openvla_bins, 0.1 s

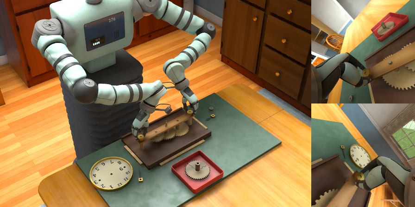R -60 134 1672, 3 77 64, -75 44 -49, 10, tips 12 23 104, 13 55 105, 6 36 59. L 150 36 1783, 3 77 64, -78 -38 50, 11, tips 13 -23 104, 12 -55 105, 5 -37 58. Base. Camera 1264, -3 -77 -63

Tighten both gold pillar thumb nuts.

128 128 128 129 158 152 0 128 128 128 128 128 128 128 128 127 128 128 128 129 159 153 0 128 128 128 128 128 128 128 128 128 128 128 128
